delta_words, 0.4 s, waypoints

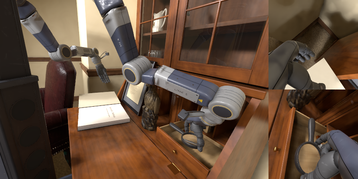R 247 328 415, 14 99 2, -10 0 99, 54, tips 15 1 125, 15 93 126, 6 45 63, -10 43 56, -22 41 51. L -211 251 1036, 51 71 -48, 6 -59 -81, 70, tips 15 -4 125, 21 -89 126, 4 -89 125, -12 -90 122, -27 -92 108. Camera 1127, 1 31 95, 100 -4 0

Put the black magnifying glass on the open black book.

R left 1 up 18 away 1 tipaway 0 close 15t501528499i502472499m500500500r500500500l500500500 Li500500500m500500500r500501500l500500500
